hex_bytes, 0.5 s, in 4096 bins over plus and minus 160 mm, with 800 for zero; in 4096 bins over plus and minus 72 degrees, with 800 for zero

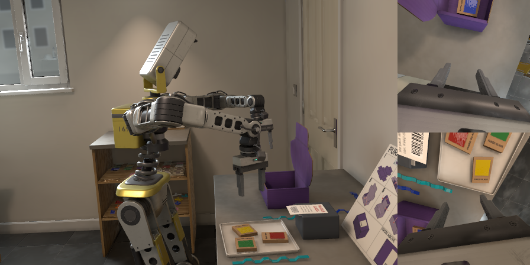R 150 446 1355, 0 100 0, -86 0 -51, 73. L 263 415 1847, 8 96 -26, -100 9 2, 60. Base. Camera 565, -1 18 98, 100 6 0

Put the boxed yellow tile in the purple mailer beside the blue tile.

A2EB18A228077F295D556800800800800800800741800800800
